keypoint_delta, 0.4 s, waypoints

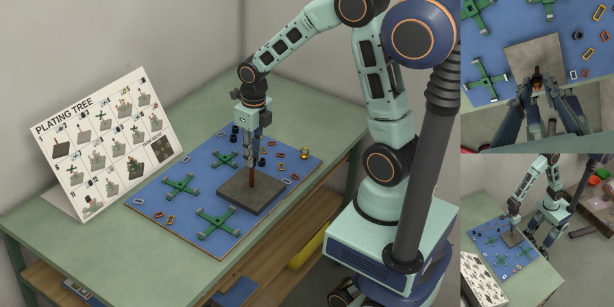R 59 1011 1285, 0 100 0, 62 0 78, 23. Base. Camera 1156, 0 61 79, 100 0 0

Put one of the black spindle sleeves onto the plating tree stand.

R500552500503500503496500496 B500501500
